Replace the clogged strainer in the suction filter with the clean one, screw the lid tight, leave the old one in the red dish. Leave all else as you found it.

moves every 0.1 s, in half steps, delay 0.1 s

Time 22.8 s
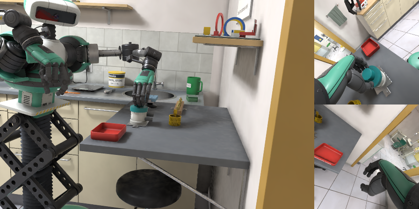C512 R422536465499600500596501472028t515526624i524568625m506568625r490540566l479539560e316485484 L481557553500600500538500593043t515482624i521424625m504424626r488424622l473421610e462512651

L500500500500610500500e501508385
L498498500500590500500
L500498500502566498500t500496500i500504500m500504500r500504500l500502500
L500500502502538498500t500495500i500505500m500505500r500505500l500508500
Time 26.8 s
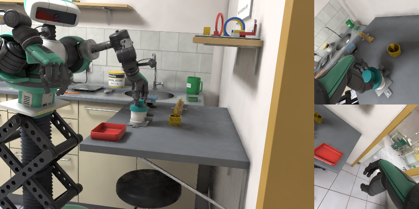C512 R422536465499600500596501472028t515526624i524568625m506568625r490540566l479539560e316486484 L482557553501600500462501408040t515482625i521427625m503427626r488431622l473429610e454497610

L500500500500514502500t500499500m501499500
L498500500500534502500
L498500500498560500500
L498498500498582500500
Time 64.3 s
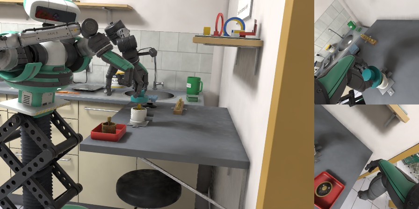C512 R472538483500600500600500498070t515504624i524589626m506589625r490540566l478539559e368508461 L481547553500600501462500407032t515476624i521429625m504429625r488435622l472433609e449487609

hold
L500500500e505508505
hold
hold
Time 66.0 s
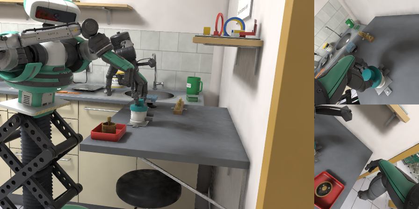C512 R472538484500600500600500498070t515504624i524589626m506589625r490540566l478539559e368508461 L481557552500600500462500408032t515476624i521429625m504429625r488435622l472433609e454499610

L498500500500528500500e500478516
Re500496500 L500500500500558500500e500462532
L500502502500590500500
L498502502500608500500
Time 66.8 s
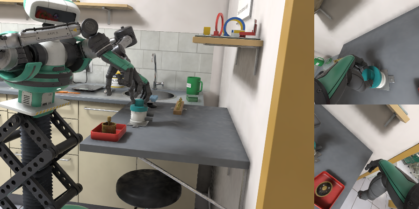C512 R472538484500600500600500498070t515504624i524589626m506589625r490540566l478539559e368507461 L481557552500600500403500477032t516476624i521429625m504430625r488435622l472433609e458492631

L498502502500622500500e501520609
L500502502498620500500
L500502502498612500500e495532575
L500500502498604500500
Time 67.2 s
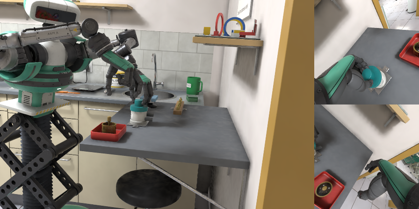C512 R472538484500600500600500498070t515504624i524589626m506589625r490540566l478539559e368507461 L481557552500600501417499556032t516476624i521428625m503429626r488435622l472433609e459495651

L502502502498596500500t502475492m501509497
L502502502498594500500
L502500500498594500500e513568494
L502502500498600500500e517580474
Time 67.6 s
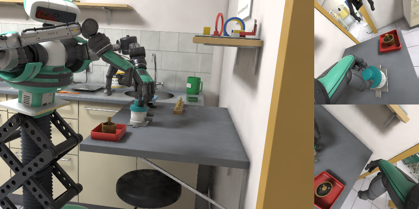C512 R472538484500600500600500498070t515504624i524589626m506589625r490540566l478539559e368507461 L481557553500600501472499596032t516476624i521428625m504429625r488435622l472433609e459503659

L502502502500608500500t501474491
L502502502500616500500
L502502502500618500500
L500502502500614500500t500473491i499519495m501510497e505508393
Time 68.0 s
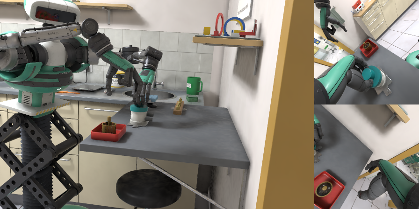C512 R472538484500600500600500498070t515504624i524589626m506589625r490540566l478539559e368507461 L481557553500600501543499590032t516475624i521428625m504429625r488435622l472433609e462516650

L500502502500606500500t500476492i499516496m501509497e499488387
L500500502500584500500t500490498i500507499m500504499
L500500502502560500500t501500500i501500500m500499500
L500500502502532500500t501501500i500499500r500499500l500499500
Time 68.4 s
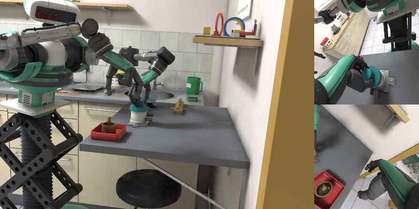C512 R472538484500600500600500498070t515504624i524589626m506589625r490540566l478539559e368507461 L482557553500600499591501541032t515476624i520428625m504429626r488435622l472433609e462516629

L500502502502508500500t501501500i500498500m500498500r500497500l500497500
L500500502500484500500t501501500i500497500m500498500r500496500l500496500
L500500500500466498500t500504500i500495500m500496500r500494500l500494500e507498539
L500498500500440498500t500506500i500496500r500491500l500491500
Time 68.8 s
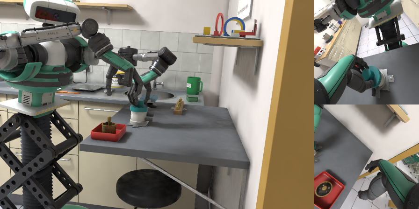C512 R472538484500600500600500498070t515504624i524589626m506589625r490540566l478539559e368507461 L482557553499600500595501531037t516478624i521425625m504427626r488432622l472431609e462516626

L498498500500416500500t499504500i500499500m500498500
L498500500500396502500i500502500e501496609
L498498500498386500500
L498496498498386500500
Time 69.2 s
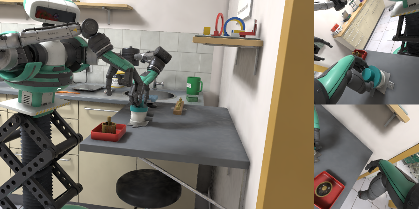C512 R472538484500600500600500498070t515504624i524589626m506589625r490540566l478539559e368507461 L481557553500600501567499575045t516483624i521423625m504424626r488424622l472422609e463516642

L498496496498390500500e483452575
L498496496498396500500
L498496498498402500500e481428530
L498498498498406500500
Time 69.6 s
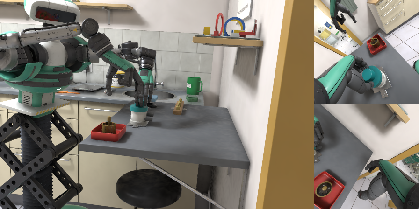C512 R472538484500600500600500498070t515504624i524589626m506589625r490540566l478539559e368507461 L481557553500600501505499600044t516483624i521424625m504424626r488423622l472422609e460508657

Re500498500 L498500498500406500500e493458489
Re500496500 L498500496500406500500e505490473
L500498496500400500500
L500500498500390502500
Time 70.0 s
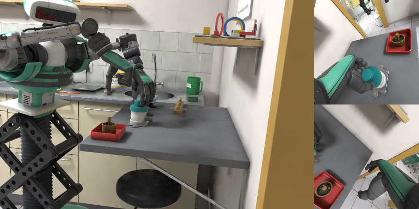C512 R472538484500600500600500498070t515504624i524589626m506589625r490540566l478539559e368507461 L481557552500600500437500578044t516483624i521424625m504424626r488423622l472422609e459499656

L502498498502382500500
L502500498502378500500e502480393
L502498498502378500500e492476380
L500500498502378500500
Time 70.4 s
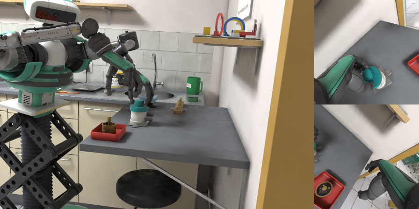C512 R472538484500600500600500498070t515504624i524589626m506589625r490540566l478539559e368507461 L481557552500600499401500511044t516483624i521424625m504424626r488423622l472422609e460496640

L500498498502378500500e487506389
L498500500502380502500
L498498500502392502500
L496500500502414502500
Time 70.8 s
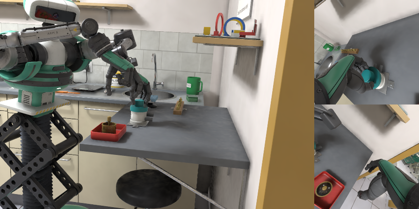C512 R472538484500600500600500498070t515504624i524589626m506589625r490540566l478539559e367507461 L482557552501600499425500434044t516483624i521424625m504424626r488423622l472422609e457496619

L498500500500442502500t499494500i500505500m500506500r500505500l500506500e489516459
L498500502500468500500
L498500502500488500500i500505500m500506500r500505500l500506500
Lt500496500i500499500m500500499r500505500l500505500
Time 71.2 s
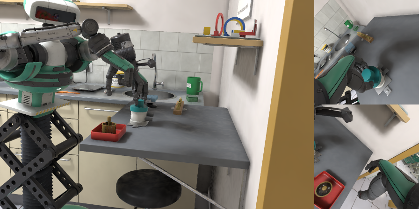C512 R472539484500600500600500498070t515504624i524589626m506589625r490540566l478539559e368507461 L482557552500600500461500408037t515479624i521427625m504427626r488427622l472426609e455501610

Lt501495499i500503499m501503499r500506500l500504500
Lt502479494i500512497m501507497
Lt504466487i499521494m501513496
L500498500500502500500t504462483i499523493m500514495
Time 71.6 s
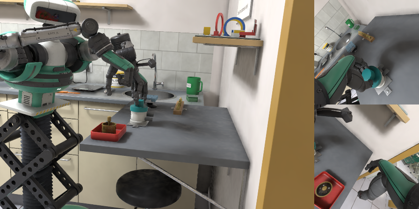C512 R472538484500600500600500498070t515504624i524589626m506589625r490540566l478539559e368507461 L481557552500600500462500408033t515476624i521427625m504427626r488433622l472431609e455501610

L500498500500524500500t504463484i499524493m500515495l500501500e502486514
Re500496502 L500498500500552500500e499458528
L500498502500584500500t503465485e503446556
L500500502500606500500t503467487i498523494m502514496
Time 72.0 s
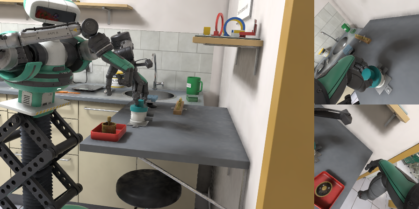C512 R472538483500600500600500498070t515504624i524589626m506589625r490540566l478539559e367507461 L481557552500600500447500415030t515473624i522428625m503428625r488434622l472432609e455497612

L502498502500618500500t502470489i498520495m501513497
L502498502498620502500t502473491i499517496m501511497
L500500502498622500500t502477492i500515496m501510497
L500500502498622500500t501480494i500512497m501508497e508510616
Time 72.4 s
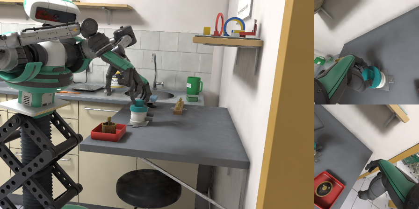C512 R472538484500600500600500498070t515504624i524589626m506589625r490540566l478539559e367507461 L481557552500600500403500475031t515475624i521429625m503429626r488434622l472432609e457492629

L500500502498622500500t501483495i499510498m501507498
L500500500498620500500t501481495i499511497e498526599
L500500502498612500500t501477493i499513497m501508498
L502498502498604500500t502473491i499515496m501509497
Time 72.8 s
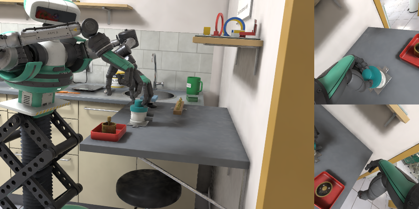C512 R472538484500600500600500498070t515504624i524589626m506589625r490540566l478539559e367507461 L481557552500600501411499546032t515476624i521429625m503429626r488434622l472432609e459495651

L502498502498596500500t502471490i499516496m501510497
L502498502498594500500t502469489i499517495
L502498500498592500500i499518495e512566499
L504500500498600500500e517578474
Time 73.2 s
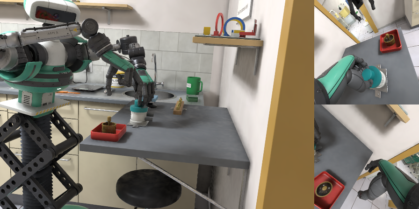C512 R472538484500600500600500498070t515504624i524589626m506589625r490540566l478539559e367507461 L481557553500600501470499595031t516475624i521429625m503429626r488434622l472432609e459503659

L504500500498608500500t502471490i499517496
L504500500500614502500
L502500500500618502500t500473491i499516496
L502500500500616502500t499474492e505512391
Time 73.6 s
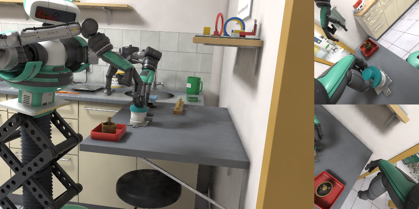C512 R472538484500600500600500498070t515504624i524589626m506589625r490540566l478539559e367507461 L481557553501600500541499591031t517475624i521428626m503429626r488434622l472432609e462516650

L500500500500608500500t499477493i499515496m501508497e499490387
L500500500502586500500t500490498i500507499m500504499
L500498500502562500500t501500500i500499500m500501500
R500500500 L500500502502534502500t501501500m500499500r500499500l500499500
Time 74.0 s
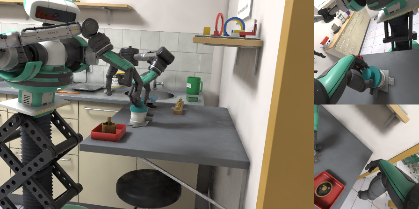C512 R472538484500600500600500498070t515504624i524589626m506589625r490540566l478539559e367506461 L482557553501600499591500542032t516475624i521428626m503428626r488434622l472432609e462516630

L500500502502512502500t500501500i500498500m500498500r500498500l500498500
L500500502502488500500t499501500i500498500m500497500r500497500l500497500
L498500502500468500500t499503500i500496500m500496500r500495500l500495500
L498500500500442500500t499506500r500491500l500492500e508500570
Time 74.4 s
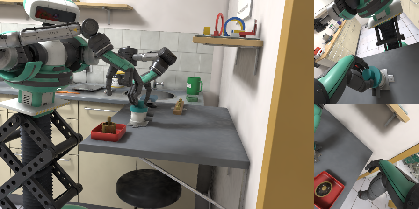C512 R472538483500600500600500498070t515504624i524589626m506589625r490540566l478539559e367506461 L482557553500600500595500530036t517477624i521426626m503426626r488432622l472430609e461516625

L498500500500418500500t499505500m501499500l500493500
L500498500500398500500t499503500i500501500m501500499
L498498500498386500500e493486612
L498498498498386500500t499500500
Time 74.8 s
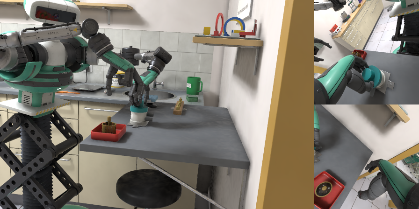C512 R472538484500600500600500498070t515504624i524589626m506589625r490540566l478539559e367507461 L482557553501600501568499573044t516482624i521423626m504424626r488424622l472422609e463516641

L496496498498390500500e483450577
L496498498498396500500
L498498498498402500500e483432528
L498498496498406500500
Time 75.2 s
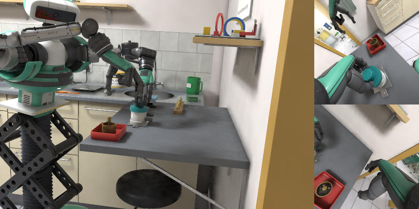C512 R472538484500600500600500498070t515504624i524589626m506589625r490540566l478539559e367506461 L481557553500600501498499600044t515483624i521424626m504424625r488423622l472422609e460508657

L498498496498406500500e495456491
Re502504500 L498500498500406502500e503488475
L500502498500400502500
L502498496500390500500
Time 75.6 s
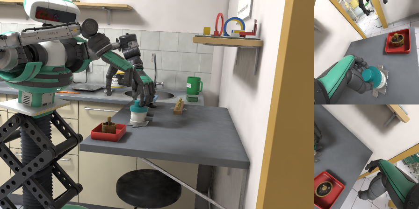C512 R472539484499600500600501498070t515504624i524589626m506589625r490540566l478539559e368507461 L481558552500600500438499579044t515482624i521424626m504424625r488423622l472422609e459500657

L502498498502382500500
L500498498502378500500e503484393
Re498498500 L502498498502378500500e494480384
L500500498502378500500e486484383
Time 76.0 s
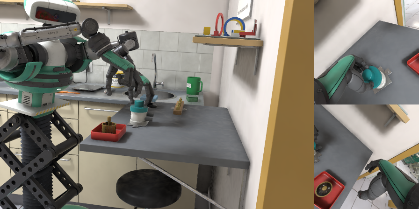C512 R472538484500600500600500498070t515504624i524589626m506589625r490540566l478539559e368507461 L481557552499600499401499513044t515482624i521424626m504424625r488423622l472422609e460496641

L500500500502378500500
L500500500502380502500
L498500500502392502500
L498500500502412502500
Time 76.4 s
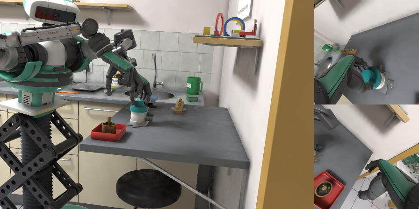C512 R472538484500600500600500498070t515504624i524589626m506589625r490540566l478539559e367507461 L482557552501600499423500436044t515482624i521424626m504424625r488423622l472422609e457497620

L498500500502438502500t500495500i500506500m500504500r500505500l500506500e486516453
L498500502500466502500m500505500
L498500502500486500500t500495500i500506499r500505500l500506500
L498500500t500496500i500501499m500501500r500505500l500504500
